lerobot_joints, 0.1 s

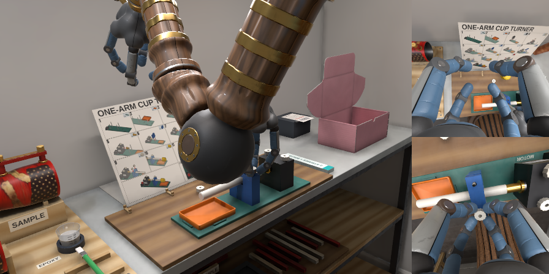R joints 11 81 -128 105 68 -57 -110, 480 45 127, 0 0 -100, -83 -55 0, 23, tips 0 -22 178, 21 0 179, 0 21 179, -22 0 178. L joints 50 22 -52 128 24 -104 154, 678 239 390, 55 -15 -82, 55 -67 50, 53, tips 0 37 179, 36 0 179, 0 -36 179, -37 0 179. Torso joints 563. Base. Camera -145 686 515, 74 -59 -32, -63 -77 -5
{"right_j1.pos": 11.5, "right_j2.pos": 81.2, "right_j3.pos": -127.5, "right_j4.pos": 105.3, "right_j5.pos": 68.5, "right_j6.pos": -57.2, "right_j7.pos": -110.2, "right_grip.pos": 12, "right_thumb_x.pos": 0.0, "right_thumb_y.pos": -21.8, "right_thumb_z.pos": 178.3, "right_index_x.pos": 21.0, "right_index_y.pos": -0.4, "right_index_z.pos": 178.7, "right_middle_x.pos": 0.2, "right_middle_y.pos": 21.2, "right_middle_z.pos": 178.8, "right_ring_x.pos": -22.2, "right_ring_y.pos": -0.3, "right_ring_z.pos": 178.4, "left_j1.pos": 49.7, "left_j2.pos": 22.3, "left_j3.pos": -51.5, "left_j4.pos": 128.0, "left_j5.pos": 23.7, "left_j6.pos": -103.9, "left_j7.pos": 153.7, "left_grip.pos": 27, "left_thumb_x.pos": 0.0, "left_thumb_y.pos": 36.9, "left_thumb_z.pos": 178.6, "left_index_x.pos": 36.1, "left_index_y.pos": 0.2, "left_index_z.pos": 178.8, "left_middle_x.pos": 0.0, "left_middle_y.pos": -36.2, "left_middle_z.pos": 178.5, "left_ring_x.pos": -36.8, "left_ring_y.pos": 0.0, "left_ring_z.pos": 178.8, "t1.pos": 563.2, "forward.pos": 0.0, "left.pos": 0.0, "turn_left.pos": 0.0}

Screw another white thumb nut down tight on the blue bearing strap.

{"right_j1.pos": 14.0, "right_j2.pos": 77.7, "right_j3.pos": -124.5, "right_j4.pos": 105.4, "right_j5.pos": 66.2, "right_j6.pos": -61.3, "right_j7.pos": -87.6, "right_grip.pos": 10, "right_thumb_x.pos": 0.0, "right_thumb_y.pos": -19.8, "right_thumb_z.pos": 177.3, "right_index_x.pos": 17.0, "right_index_y.pos": -0.4, "right_index_z.pos": 176.7, "right_middle_x.pos": 0.2, "right_middle_y.pos": 17.2, "right_middle_z.pos": 176.8, "right_ring_x.pos": -19.2, "right_ring_y.pos": -0.3, "right_ring_z.pos": 176.4, "left_j1.pos": 49.7, "left_j2.pos": 22.3, "left_j3.pos": -51.6, "left_j4.pos": 128.0, "left_j5.pos": 23.6, "left_j6.pos": -103.9, "left_j7.pos": 153.7, "left_grip.pos": 27, "left_thumb_x.pos": 0.0, "left_thumb_y.pos": 36.9, "left_thumb_z.pos": 178.5, "left_index_x.pos": 36.3, "left_index_y.pos": 0.8, "left_index_z.pos": 178.6, "left_middle_x.pos": 0.2, "left_middle_y.pos": -35.9, "left_middle_z.pos": 178.4, "left_ring_x.pos": -37.0, "left_ring_y.pos": -0.1, "left_ring_z.pos": 178.7, "t1.pos": 563.2, "forward.pos": 0.0, "left.pos": -0.1, "turn_left.pos": 0.0}
